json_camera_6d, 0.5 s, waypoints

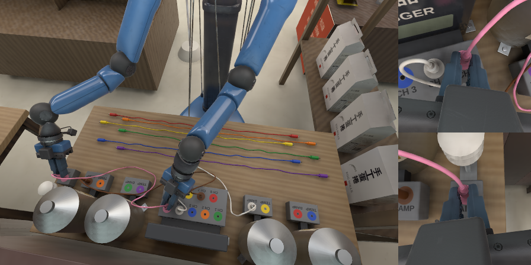R -511 150 693, 1 95 32, -100 1 1, 12. L -103 237 626, -37 85 38, -83 -48 28, 13. Base. Camera 1541, -2 -48 -88
{"right": {"position": [-0.511, 0.150, 0.693], "rotation": [-0.003, 0.317, -0.948, -1.000, 0.008, 0.006], "gripper": 0.012}, "left": {"position": [-0.103, 0.237, 0.626], "rotation": [-0.423, 0.208, -0.882, -0.828, -0.484, 0.283], "gripper": 0.013}, "base": [0.000, 0.000, 0.000]}

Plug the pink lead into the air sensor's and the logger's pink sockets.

{"right": {"position": [-0.511, 0.157, 0.707], "rotation": [-0.005, 0.329, -0.944, -1.000, 0.009, 0.009], "gripper": 0.000}, "left": {"position": [-0.103, 0.244, 0.640], "rotation": [-0.428, 0.221, -0.876, -0.828, -0.484, 0.283], "gripper": 0.000}, "base": [0.000, 0.000, 0.000]}
